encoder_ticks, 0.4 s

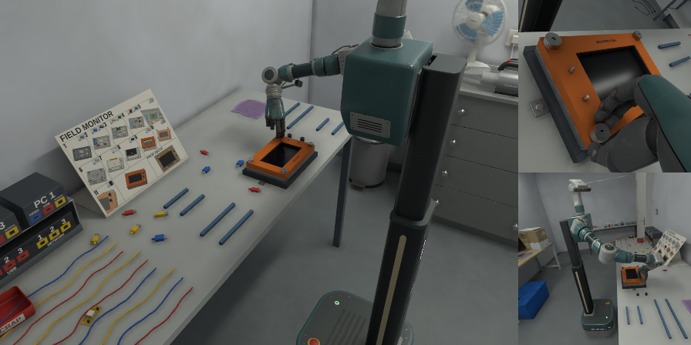R joints 55 46 -71 61 106 -89 -117, 499 -275 870, -1 -1 -100, -57 82 -1, 24, tips 15 27 124, 23 66 126, 6 66 125, -10 42 57, -22 42 51. Torso joints 801. Base. Camera -233 1048 1715, 44 -70 -57, -85 -52 -2
2679,2575,1244,2744,3251,1033,720,24,15,27,124,23,66,126,6,66,125,-10,42,57,-22,42,51,801,0,0,2048

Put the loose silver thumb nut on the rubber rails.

2558,2748,1290,2981,3289,1445,1222,25,15,27,124,23,67,126,6,66,125,-10,40,65,-22,40,57,802,0,0,2048
